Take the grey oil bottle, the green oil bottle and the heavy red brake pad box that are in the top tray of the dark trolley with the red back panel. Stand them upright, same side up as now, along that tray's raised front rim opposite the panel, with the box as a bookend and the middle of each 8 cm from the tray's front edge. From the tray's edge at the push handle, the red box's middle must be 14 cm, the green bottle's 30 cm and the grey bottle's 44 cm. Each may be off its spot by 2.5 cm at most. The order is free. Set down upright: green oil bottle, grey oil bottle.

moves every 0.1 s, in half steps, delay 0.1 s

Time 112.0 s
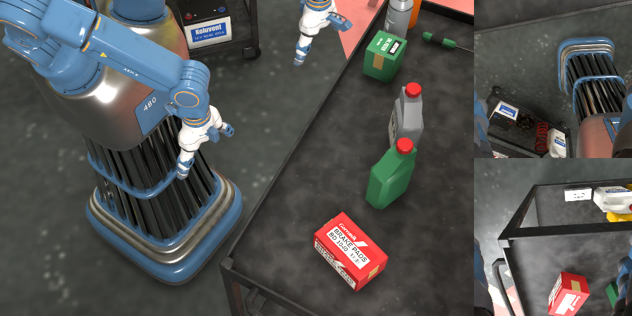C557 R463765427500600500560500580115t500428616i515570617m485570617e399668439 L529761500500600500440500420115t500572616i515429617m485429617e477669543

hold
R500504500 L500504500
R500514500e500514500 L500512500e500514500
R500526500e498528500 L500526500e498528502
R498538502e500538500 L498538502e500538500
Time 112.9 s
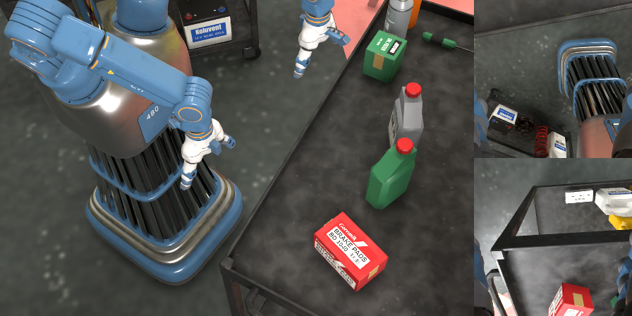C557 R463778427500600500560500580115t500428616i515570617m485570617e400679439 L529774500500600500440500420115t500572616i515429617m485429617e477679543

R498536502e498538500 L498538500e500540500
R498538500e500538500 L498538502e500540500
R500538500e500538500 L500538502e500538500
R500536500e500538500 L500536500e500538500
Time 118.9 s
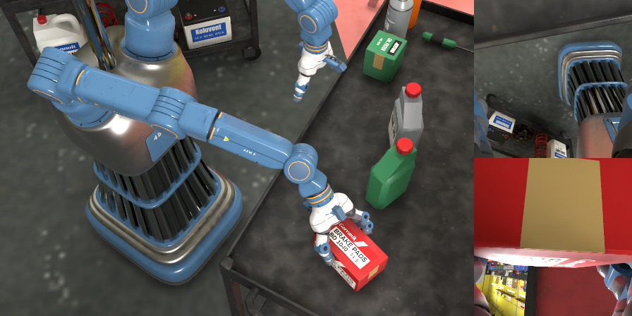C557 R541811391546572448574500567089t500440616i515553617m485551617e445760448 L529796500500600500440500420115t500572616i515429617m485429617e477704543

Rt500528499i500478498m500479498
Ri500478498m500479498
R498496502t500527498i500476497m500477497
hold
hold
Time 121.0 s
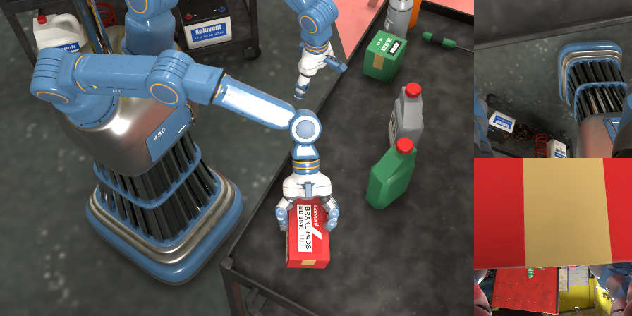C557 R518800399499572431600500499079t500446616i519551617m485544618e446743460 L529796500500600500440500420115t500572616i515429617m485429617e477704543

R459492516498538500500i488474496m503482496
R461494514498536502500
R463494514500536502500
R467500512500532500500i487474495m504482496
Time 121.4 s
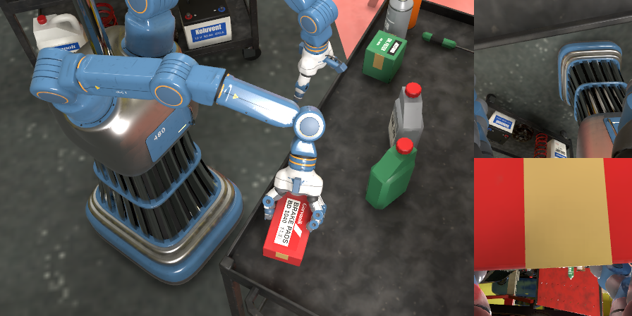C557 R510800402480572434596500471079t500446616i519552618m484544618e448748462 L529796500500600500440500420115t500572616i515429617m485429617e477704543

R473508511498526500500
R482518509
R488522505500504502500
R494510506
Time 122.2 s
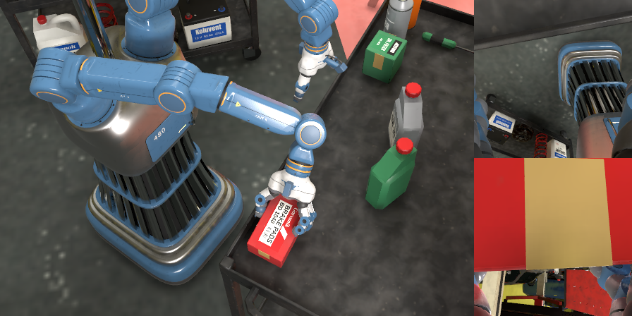C557 R505806403469572438590500456079t500446616i517552618m484544618e449753461 L529796500500600500440500420115t500572616i515429617m485429617e477704543

hold
hold
Ri487473495m506482495
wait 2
R498494504494500500500
R498494504486500499500
R498496504482500499500
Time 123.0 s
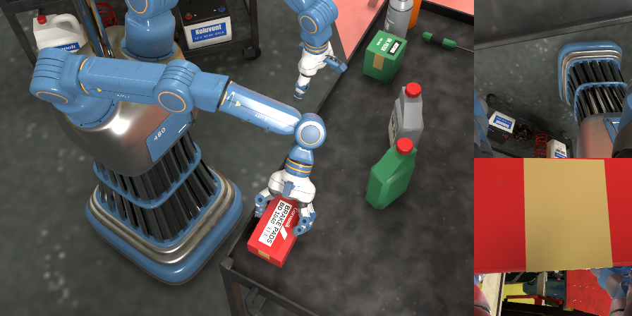C557 R505806403469571437590499456079t500446616i516552618m485544618e449752462 L529796500500600500440500420115t500572616i515429617m485429617e477704543

R498498504482500501500
R496500502488500501500
R496502502492500500500
R496506502
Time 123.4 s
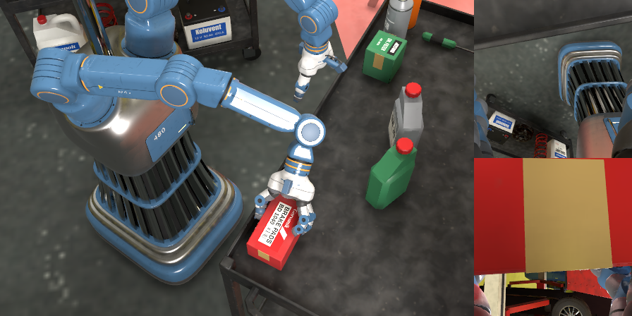C557 R505807403469564429590494456079t500446616i516552618m486544618e450752465 L529796500500600500440500420115t500572616i515429617m485429617e477704543

R498514502t500520499i493478497m502486497
R498510502t500507500i498493500m501495499
R498506502t500499500i501500500m500501500
Rt500499500i501501500m501502500
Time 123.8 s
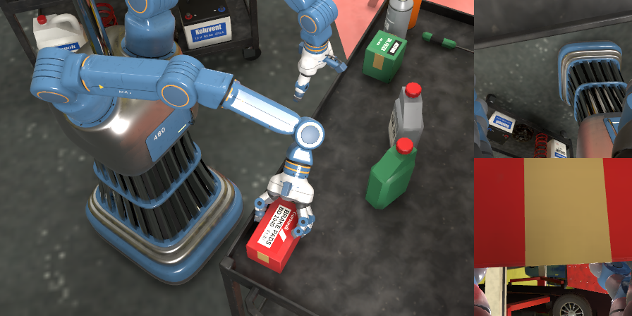C557 R504810403470562427590493456080t500445616i515552618m485544618e450754465 L529796500500600500440500420115t500572616i515429617m485429617e477704543

Rt500499500i500502500m501503500
Rt500499500i500502500m501504500
Rt500495500i500505500m501510500
R498502500t500490500i500511500m502520499
Rt500490500m502522498
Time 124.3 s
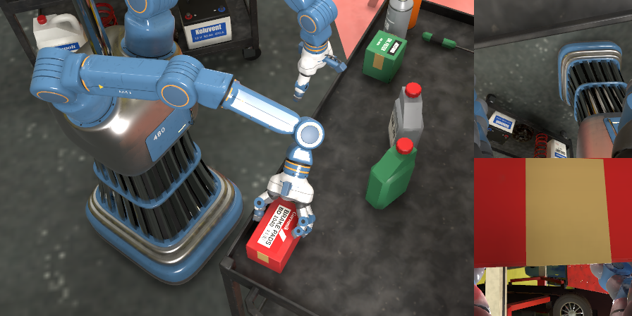C557 R504810403470562428590493456086t500442616i515555618m484546618e450754465 L529796500500600500440500420115t500572616i515429617m485429617e477704543

Rt500495500i500506500m501520497
Rt500499500m500507499
R500496500t500498500i500504499m499503500 L500498500
R500480500t500496500i500506499m499501501 L502498492494502494500
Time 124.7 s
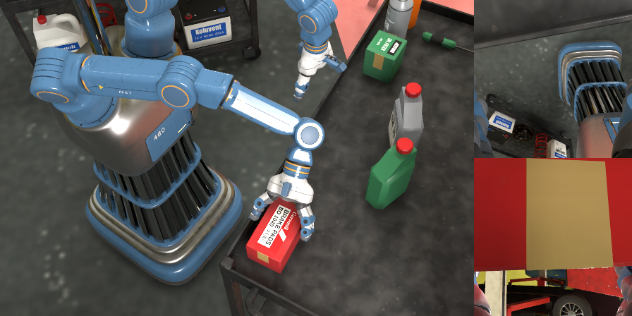C557 R504810403469562428590493456109t500434616i515564618m486568616e450754465 L529796500500600500440500420115t500572616i515429617m485429617e477704543

R498460500i500505500 L505498484489502489500
R490436496i500502500 L507496476483502483500
R479424487 L509496470479504477500
R457430472 L512494465475506475500
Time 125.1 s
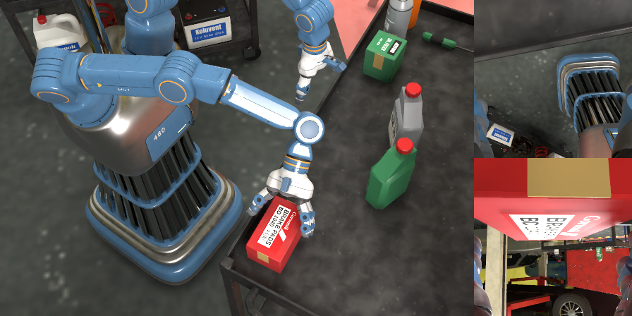C557 R504802403469562428590493456115t500430616i515569617m485569617e449748465 L531796497508599492438499421115t500572616i515429617m485429617e475702545

R438442457 L512494463473506475500
R428450448 L514494463473506475500
R426454448 L514494463473506473500
R426456448e449434473 L514496465473504473500
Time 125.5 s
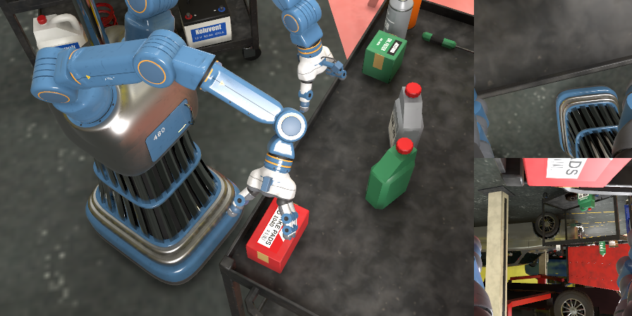C557 R492789394470562428590493456115t500430616i515568617m485569617e441729463 L533795489526593473434496425115t500572616i515429617m485429617e473700547

R426458448 L512496463473504475500
R425458446 L512496463473506475500
R425456446 L514496463473506473500
R425456446 L514496465473506473500
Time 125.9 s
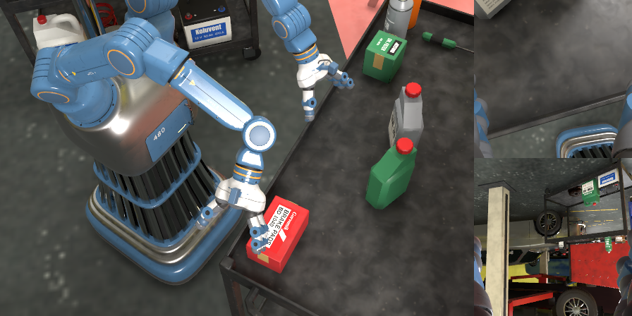C557 R475779382470562428590493457115t500430616i515568617m485569617e430715457 L536794480542579454431495428115t500572616i515429617m485429617e472700546

R425458446 L514496463473506473500
R426458448 L514498463475504473500e512516463
R426458448 L514496463475504473500e514522461
R425458446 L514496463473506475500e522530467
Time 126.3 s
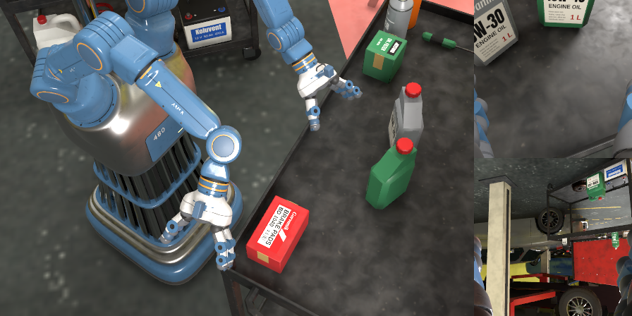C557 R459770370470562428590493456115t500430616i515568617m485569617e418706453 L540793472554558439427496432115t500572616i515429617m485429617e475703540

R426458448 L516498465473506475500
R434460455 L518500465473506473500
R444466459 L518500463473504473500
R457476470 L524502457475504477500
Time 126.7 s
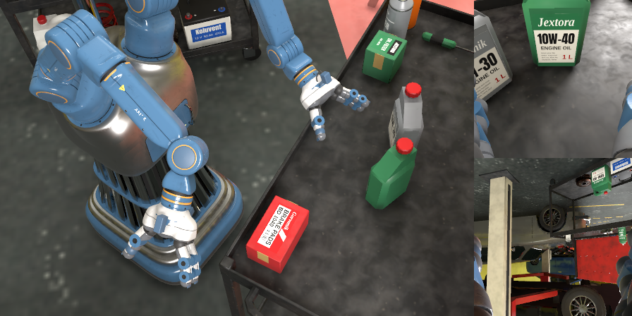C557 R443761359470562428590493456115t500430616i515568617m485569617e407701449 L543793464560533427423498436115t500572616i515429617m485429617e480710533

R473484481 L530504451481504481500
R486492491 L541508444489502489500
R496496498 L545512440
L536510452
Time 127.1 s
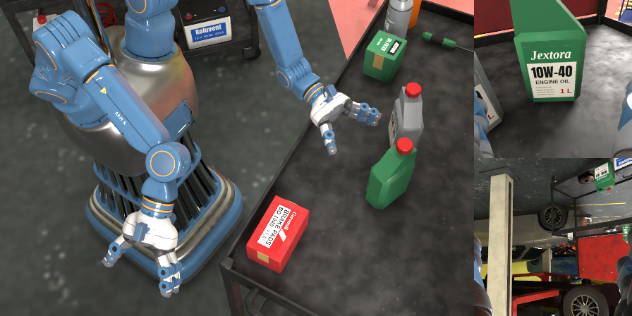C557 R436757354469562428590493456115t500430616i515568617m485569617e403700448 L551794453561514422421500438115t500572616i515429617m485429617e487722525

L526508469
L513502487e501512486
L504500496
hold
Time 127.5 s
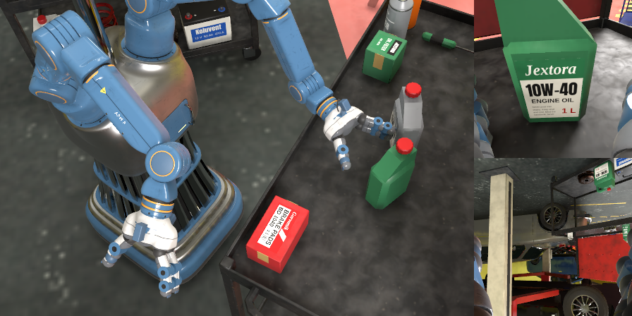C557 R436757354469562428590493456115t500430616i515568617m485569617e403700448 L557796445561514422421500438115t500572616i515429617m485429617e489728521

hold
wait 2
L498498502
R500500500 L498496502
hold
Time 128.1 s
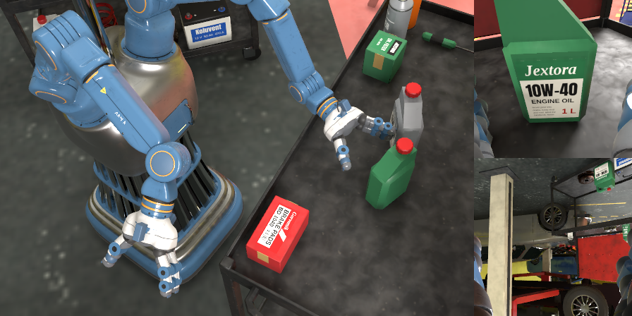C557 R436757354469562428590493456115t500430616i515568617m485569617e403700448 L557796445561514422421500438115t500572616i515429617m485429617e488728520

hold
L500500500
hold
L506500496
L515504487
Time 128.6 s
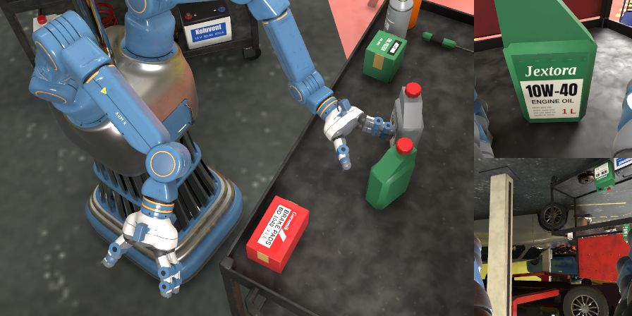C557 R436757354469562428590493456115t500430616i515568617m485569617e403700447 L557796445561514422421500438115t500572616i515429617m485429617e488728520

L525506473
L532506466
L530506465
L526506469
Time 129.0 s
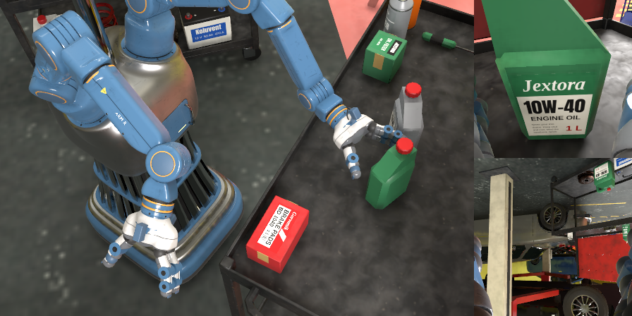C557 R436758354469562428590493456115t500430616i515568617m485569617e403700447 L563798439561514422421500438115t500572616i515429617m485429617e490733518

L519504477
L515502481
L509500486
hold
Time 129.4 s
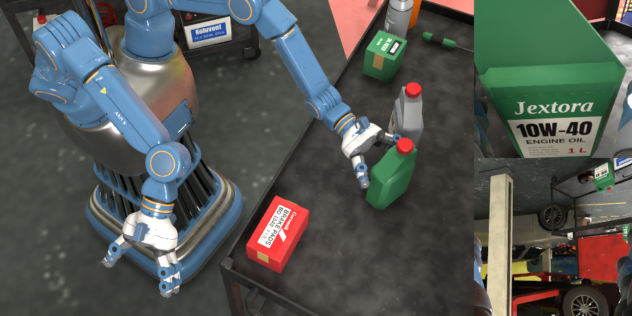C557 R436757354469562428590493456115t500430616i515568617m485569617e403700448 L567799433561514422421500438115t500573615i515429617m485429617e491739515

L502500500
Li500503500m500503500
Li500505500m500505500
Li500505500m500505500
Li500504500m500504500
Li500504500m500504500
Li500504500m500504500
Li500504500m500504500
Li500504500m500504500
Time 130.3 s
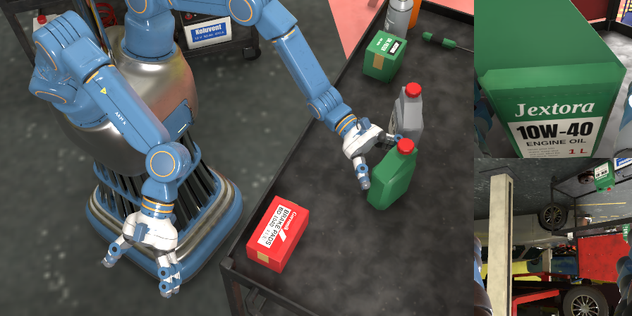C557 R436757354469562428590493456115t500430616i515568617m485569617e403700447 L567799433561514422421500438112t500573615i515439618m485439618e491740515

Li500499500m500499500
Lt500489505i500506501m500506501
Lt500478508i500515502m500515502
Lt500470508i500523502m500523502
hold
Lt500473506i500523501m500523501
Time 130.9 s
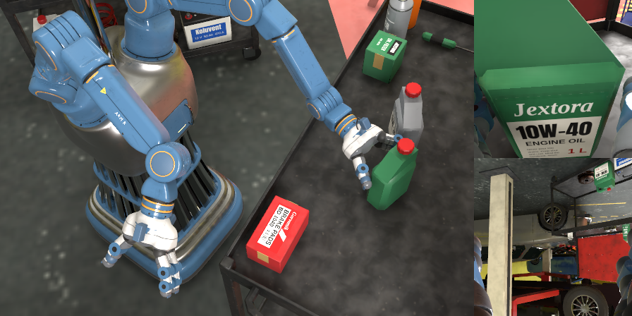C557 R436757354469562428590493456115t500430616i515568617m485569617e403700447 L567799433561514422421500438107t500569617i515439618m485439618e491740515

Li500524501m500524501
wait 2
L500480502
L492462502
L466448502498494498500e470444495
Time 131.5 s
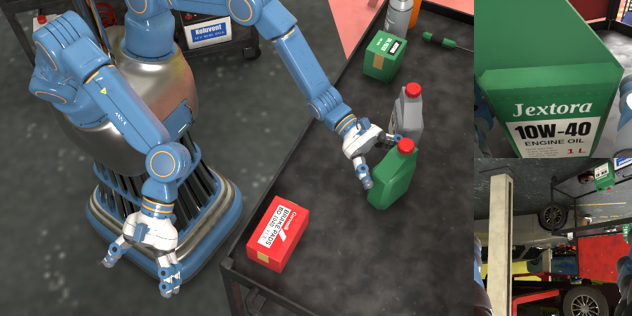C557 R436758354469562428590493456115t500430616i515568617m485569617e403700447 L567798433561515422421500438105t500567618i515439618m484439618e491739515

L438446505498488498500e453430484
L414460506498484498500t500476505i503525501m503525501
L406478507498480498500
L401490509500480498500
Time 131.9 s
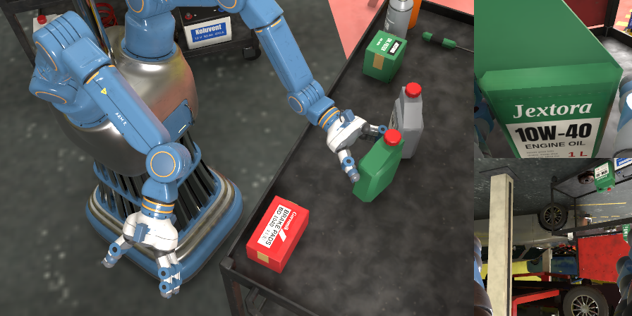C557 R436758354469562428590493456115t500430616i515568617m485569617e403700447 L555790434567514427426500432105t500567618i513439618m483439618e482726513

L401492511500480498500
L399490509498480498500
L401490509498482498500
L414496508498482498500t500477505i503526501m504525501e447484469
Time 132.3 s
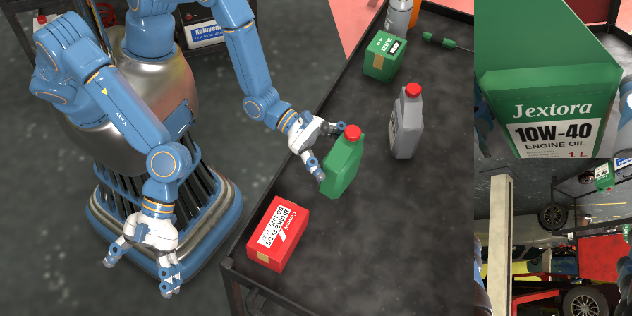C557 R436758354469562428590493456115t500430616i515568617m485569617e403700447 L533790436577515438438500422105t500567618i513439618m483439618e470717507

L430504507498484498500e456496466
L456514504
L480518501500498498500
L494510502
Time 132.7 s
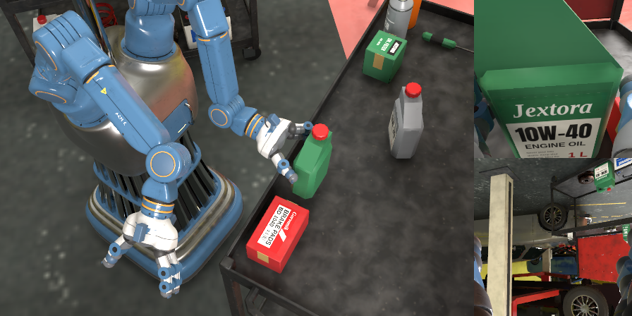C557 R436758353469562428590493456115t500430616i515568617m485569617e403700447 L518792438583515446446500416105t500567618i514439618m483439618e462715501

hold
Lt499478505i504526501
hold
hold
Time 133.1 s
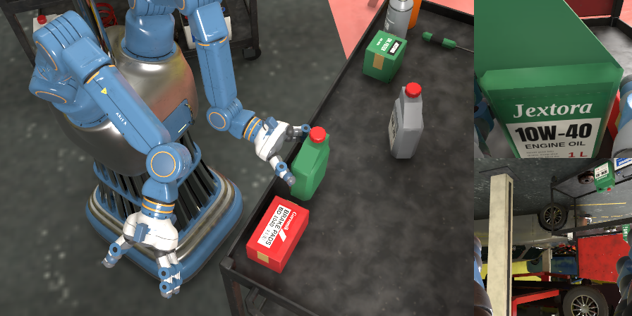C557 R436758354469562428590493456115t500430616i515568617m485569617e403700447 L517794438583515447446500416105t500567618i514439618m484439618e462717500

hold
L496504498496500494500
L494514496497500490500
L494518498496500492500
L496514500t499484505i502519502m502519502
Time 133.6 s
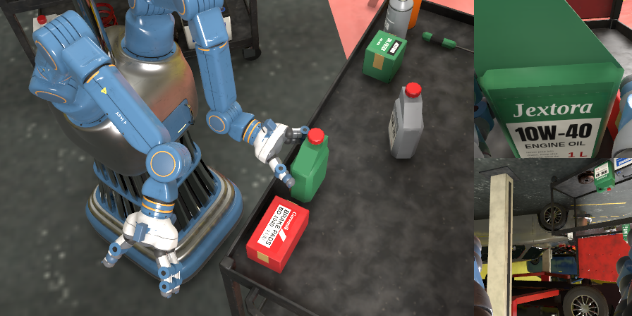C557 R436758354469562428590493456115t500430616i515568617m485569617e403700447 L517796437584511447446501416105t500567618i515439618m484439618e462720498

L498510502t500495502i501507501m501507501
Lt500501500i500499500m500499500
hold
L498500500i500498501m501498501
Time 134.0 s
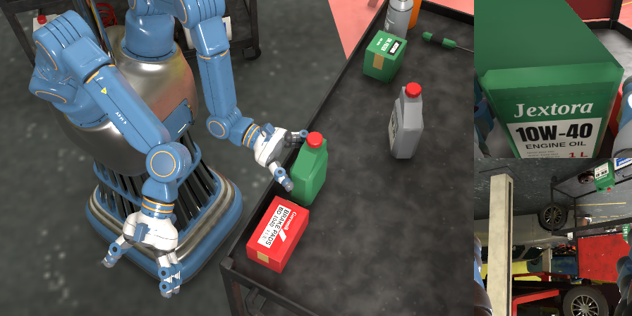C557 R436757354469562428590493456115t500430616i515568617m485569617e403700447 L517799437584509446446500416108t500570617i514438618m483439618e462723496

Li501498500m501498500
Li501498501m501497501
Lt500497501
Li500499501
Lt500497502
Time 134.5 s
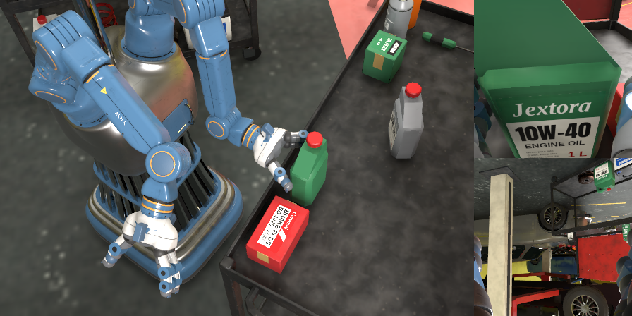C557 R436758354469562428590493456115t500430616i515568617m485569617e403700447 L517798437584509446446501416113t500569617i515433618m484433618e462723496

hold
Li500502500m500501500
Lt500497502i500503501m500502500
L492498508
L475496519t500496502i500503501
L456494536
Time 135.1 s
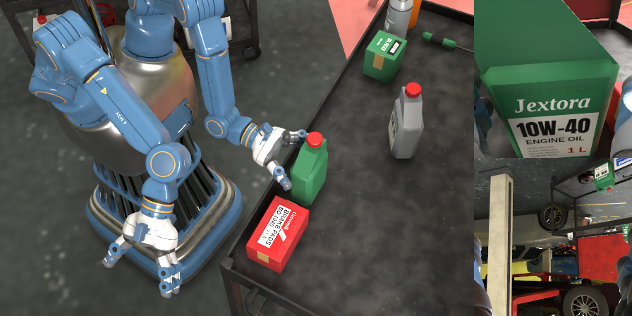C557 R436758354469562428590493456115t500430616i515568617m485569617e403700447 L515798438584509446446501416111t500568618i515434618m484435618e462722496

L441492551t500499500i500498500m500498500
L459492568500494500500t500504498i500495499m500495499
L502494582500484502500e501480520
L542496588500478502500t500505497e515486525
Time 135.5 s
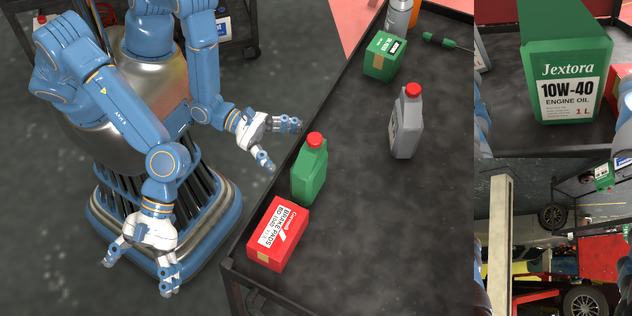C557 R436757354469562428590493456115t500430616i515568617m485569617e403700447 L506797451586510449449500414113t500567618i515432618m484432618e460718498

L562498587500476502500m500498500
L572498576502476502500i501499500
L585498562502476502500
L594500543500476502500t500501500
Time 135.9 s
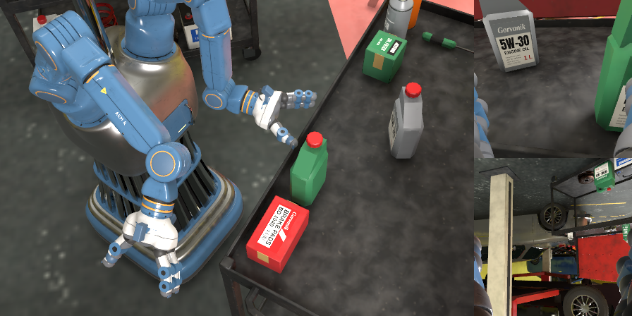C557 R436757354469562428590493456115t500430616i515568617m485569617e403700447 L521797469593512465465500406115t500571616i515430618m484429617e465715504

L601500523500476502500
L604498505500476502500
L603498487500478502500
L597500479500480502500
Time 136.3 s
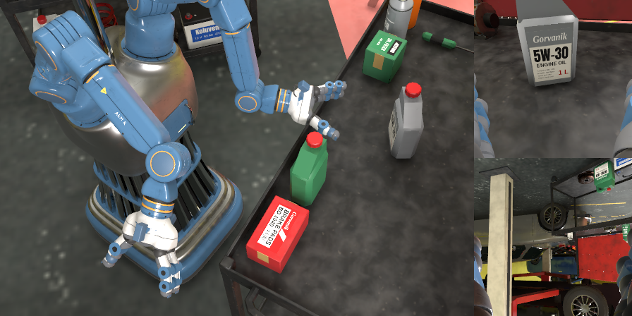C557 R436757354469562428590493456115t500430616i515568617m485569617e403700448 L543796472598512483483500401115t500572616i515429618m484429617e472718508

L589498478500482502500
L571498482500486502500
L549498486500490502500
L526500491500494500500
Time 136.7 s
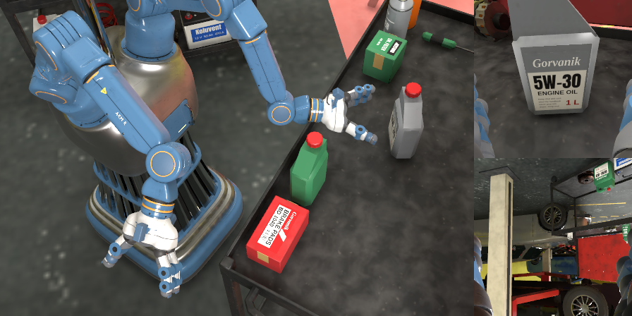C557 R436758354469562428590493456115t500430616i515568617m485569617e403700448 L562796468599514496496500400115t500572616i516429618m484429618e477726506

L508500496
hold
hold
L522502499
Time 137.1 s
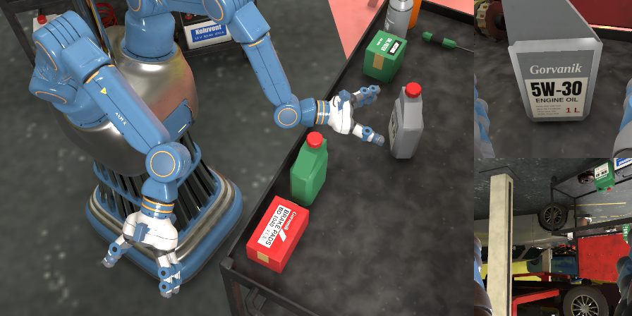C557 R436757354469562428590493456115t500430616i515568617m485569617e403700447 L564797468599514497497500400115t500572616i516429618m484429618e478729505

L544506498
L554508499e516528497
L554506499
L544504500
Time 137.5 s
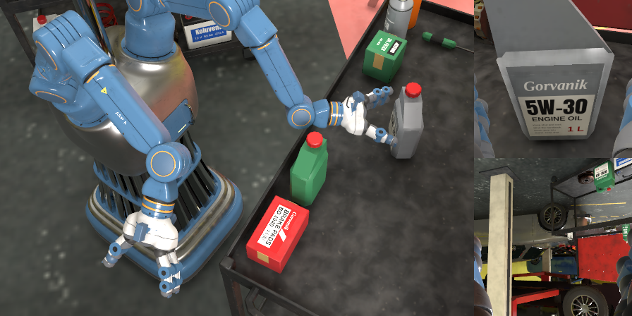C557 R436757354469562428590493456115t500430616i515568617m485569617e403700447 L574798467599514497497500400115t500572616i516429618m484429618e481733505

L532504500
L516500501
L504500502
hold
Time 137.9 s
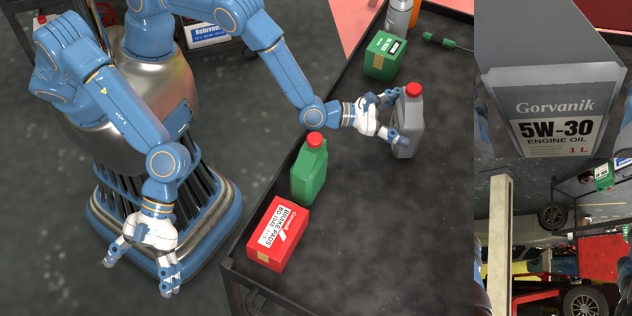C557 R436758354469562428590493456115t500430616i515568617m485569617e403700447 L579799467599514497497500400115t500573615i516429618m484429618e483737505

Li500503500m501503500
Li500505500m501505500
hold
Li500503499m500504499
Li500503499m500504499
Li500504500m500504500
Li500504500m500505500
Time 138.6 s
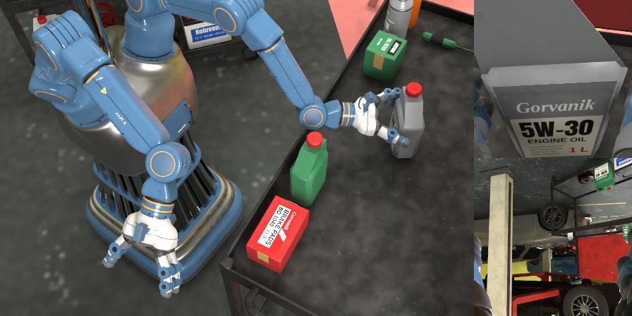C557 R436758354469562428590493456115t500430616i515568617m485569617e403700447 L579799467599514497497500400113t500573615i515437618m485438617e483737505

Li500505500m500505500
Lm500505500
Li500504500m500499500
Lt500494503m500503501
Lt500483506i500510501m500512501
Lt500473508i500519501m500521501
Lt500470507i500522501m500523500
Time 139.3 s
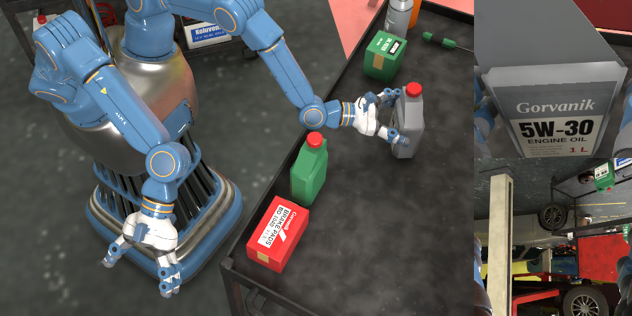C557 R436758354469562428590493456115t500430616i515568617m485569617e403700447 L579799467599514497497500400106t500570616i515441617m485441618e483737505

Li500523501m500524500
Lt500473505
Li500524500m500525500
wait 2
L498482502
L494464502500502500500
